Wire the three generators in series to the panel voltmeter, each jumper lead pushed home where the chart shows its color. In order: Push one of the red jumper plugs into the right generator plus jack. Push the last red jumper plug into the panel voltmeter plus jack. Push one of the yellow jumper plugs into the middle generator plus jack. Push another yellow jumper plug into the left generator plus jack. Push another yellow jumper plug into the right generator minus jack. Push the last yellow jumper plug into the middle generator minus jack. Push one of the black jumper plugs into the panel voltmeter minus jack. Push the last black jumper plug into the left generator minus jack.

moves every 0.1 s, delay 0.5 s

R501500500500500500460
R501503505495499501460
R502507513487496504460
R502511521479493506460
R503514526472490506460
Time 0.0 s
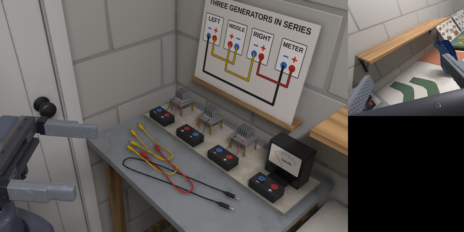C533 R474570340600507496496499400110e380545416

R503517531467487506460
R504521535463483506460
R504522537462480505465
R504522539464478504500
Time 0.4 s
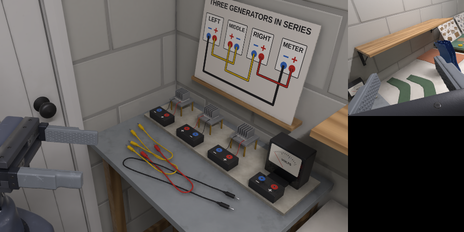C533 R474573345599512500502480402078e377546417

R504523540466476503500
R504524541468474502500
R505525542471471501500
R505525542473470500500
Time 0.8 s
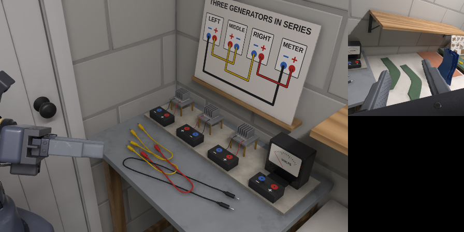C533 R476582360596524514527435429042e370548417

R505525542474469499500
R504525541477468498500
R504525541479467497500
R505525541479467496500
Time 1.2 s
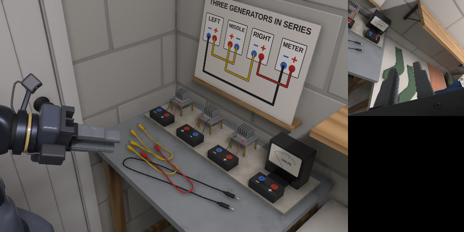C533 R478592378585539534547413483025e364547408

R505526542480466495500
R505525542482465494500
R505526543483463493500
R505526542484463492500
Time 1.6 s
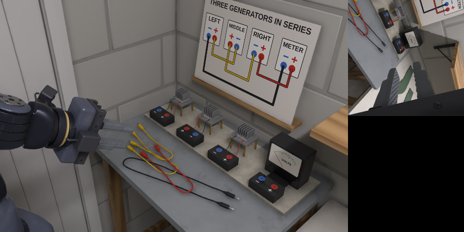C533 R480603396565554554539416537025e368543395

R505527542485463490500
R504528543486463489500
R504529544487462488500
R505529544489460487500
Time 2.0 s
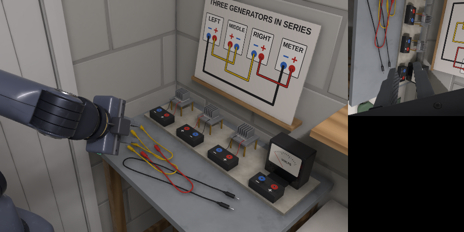C533 R482615415538567564501430572025e384539385

R505529543490460485500
R505529543491460484500
R504530543492460484500
R504530541493460484500
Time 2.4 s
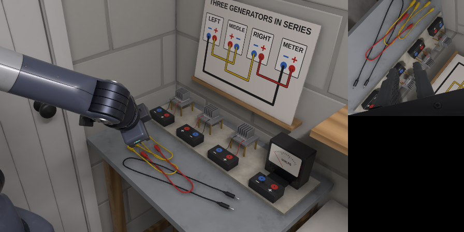C533 R484627434513577563449451571025e404538385

R504532542494460484500
R505535545495459484500
R505536544496464487500
R504540545497470490500
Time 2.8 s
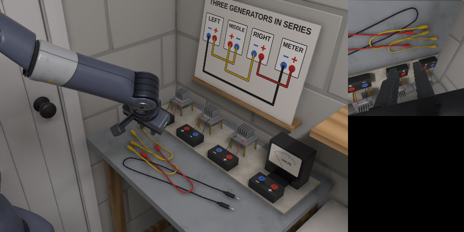C533 R486640453496585553408476530025e423543395

R504539538498480494500
R503534528498489498500
R502525516499496500500
R501519508500499501500
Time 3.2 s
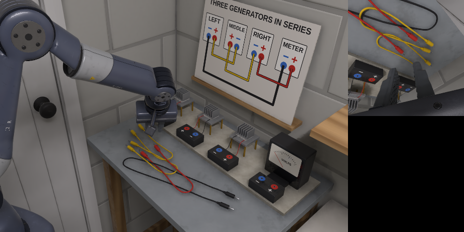C533 R488655472487591540404498472025e437553411

R500511503500500501500
R500503500
hold
hold
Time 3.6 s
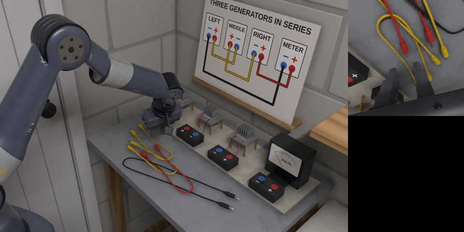C533 R489671485483593533412501452025e446565424

hold
hold
hold
R499499499
hold
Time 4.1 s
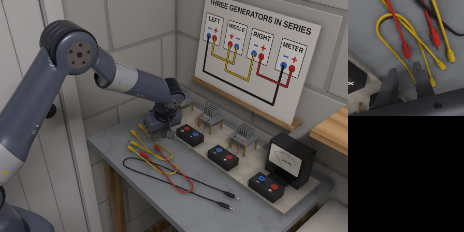C533 R489674486482593533412500452025e447567425

hold
R499501499500501500493
R498511496500502500500
R497522494500503500500
R498523496
R500517499500501500500
R500511499
R500505499500500500504
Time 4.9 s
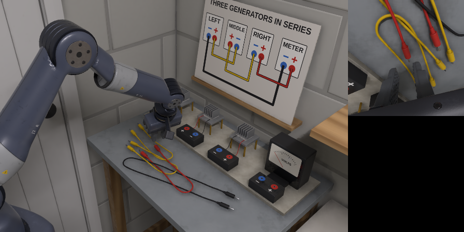C533 R489676485483593533411500454018e448567425

R499502500
R498501501
hold
R498502502
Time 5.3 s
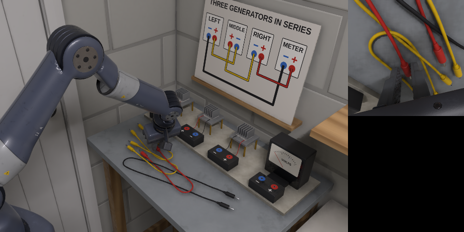C533 R489684484483593534410500456018e450570427

hold
hold
hold
R498501502501500500478
R498500502
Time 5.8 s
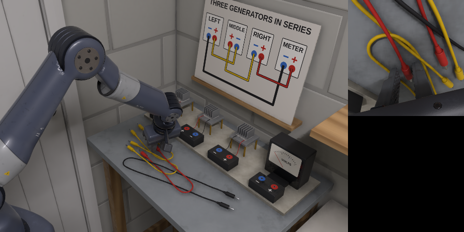C533 R489684484483593533410500455022e450571427

hold
hold
hold
hold
hold
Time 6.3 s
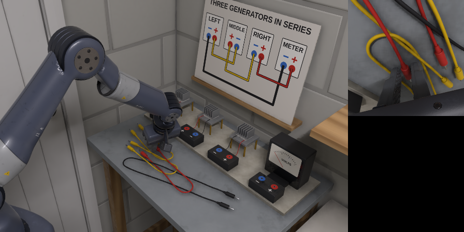C533 R488684485483593533411500455011e450571427

R499489499501500499500
R500477499502500498500
R500465497503500497500
R499458496503499496500
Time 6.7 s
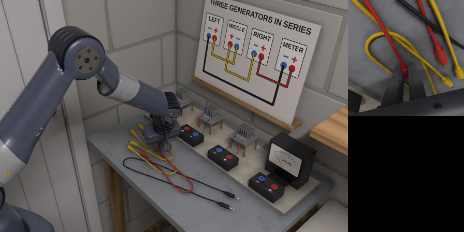C533 R488684485483593534410500455010e450571427

R498451494501496497500
R498447492499494498500
R498445491498493498500
R497445490497493497500
R497446490496494497500
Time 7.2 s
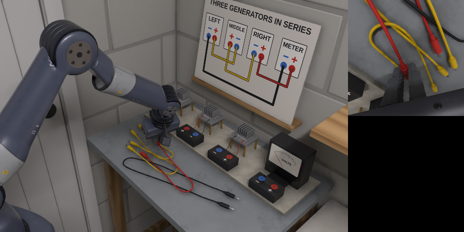C533 R488673484486592537411505455010e444562422

R497445490496494497500
R497447490496495496500
R497447490496495495500
R497447491496496495500
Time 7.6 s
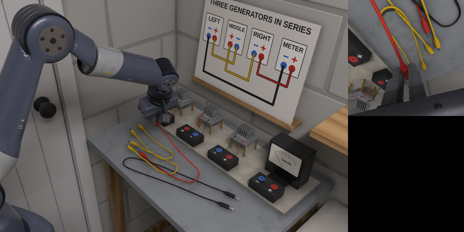C533 R487650481487593535415508448010e435553415

R498447491497497495500
R498445491499498493500
R498446492501498492500
R498445493504499491500
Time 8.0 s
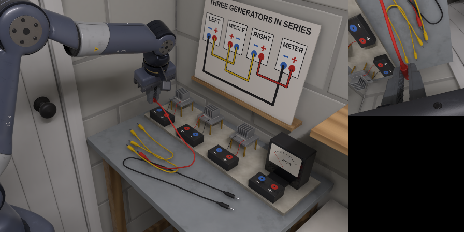C533 R486626477490596528420509440010e427547409

R498447493506501491500
R498451494507501491500
R499457496507500492500
R500465498506500493500
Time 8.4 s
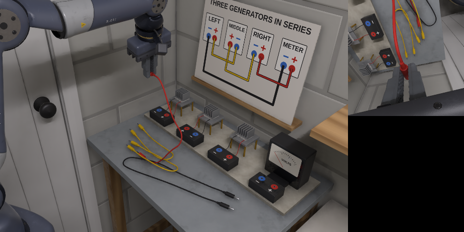C533 R486602473499597525424515437010e420544404

R500471499505500494500
R500474499504500495500
R500477499504500495500
R500482499503500496500
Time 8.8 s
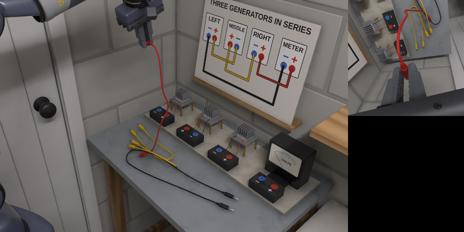C533 R485580471512594533427531439010e413541398

R500487499502500497500
R500493500
hold
hold
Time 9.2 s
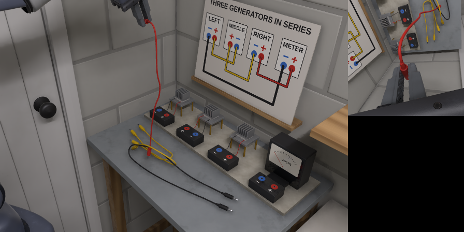C533 R485567470520590540430541441010e410540396

hold
hold
hold
hold
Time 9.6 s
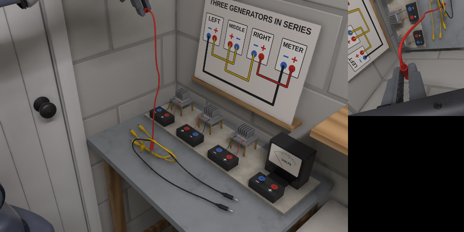C533 R485563470523588542432545442010e410540395

hold
hold
R493501506
R485504514
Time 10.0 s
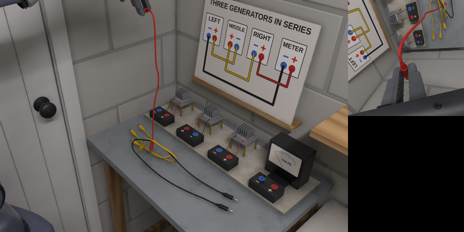C533 R485563470523588542432545442010e410540395

R479508520
R475512524
R474516526
R476519525
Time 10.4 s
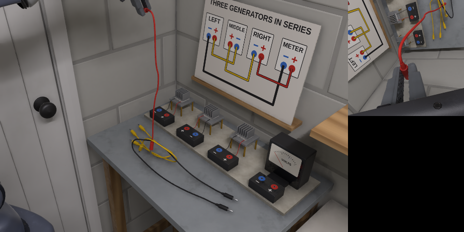C533 R485563471523588542432545443010e409540395

R478523523
R480524520
R483525517
R486524515
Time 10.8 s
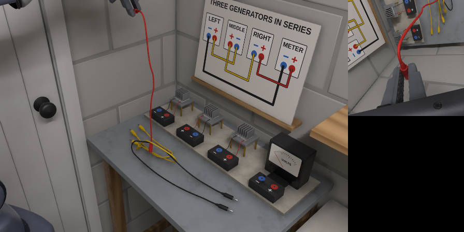C533 R475567480523588542432545442010e406539396

R489521511
R492517508
R495512505
R497507503
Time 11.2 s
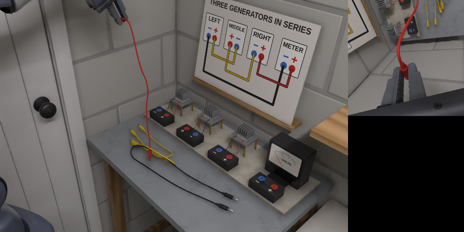C533 R466577490523588542432545442010e404539397

R499503500
hold
hold
hold
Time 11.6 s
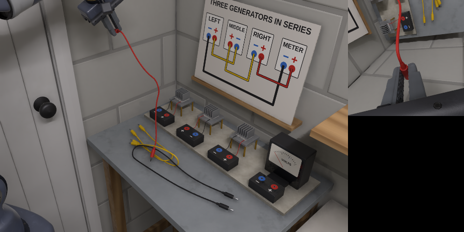C533 R461586495523588542432545442010e404540398

hold
hold
hold
hold
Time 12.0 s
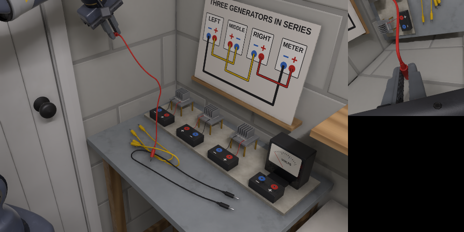C533 R461588496523588542432545442010e404540398

hold
hold
hold
hold
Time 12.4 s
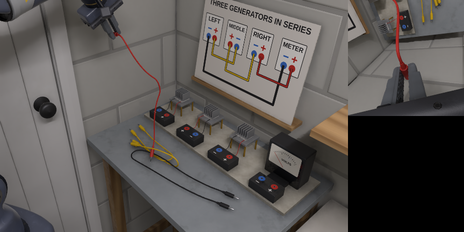C533 R461588496523588542432545442010e404540398

hold
hold
hold
hold
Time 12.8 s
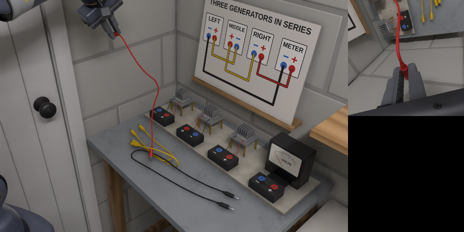C533 R461588496523588542432545442010e404540398

hold
hold
hold
hold
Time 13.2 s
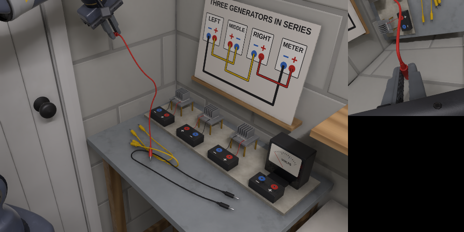C533 R461588496523588542432545442010e404540398

R500499500
hold
hold
hold
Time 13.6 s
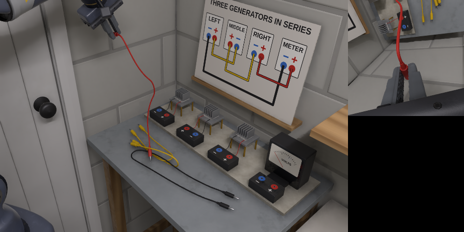C533 R461588496523588542432545442010e404540398

hold
hold
R494499493500500501500
R487499487499499502500
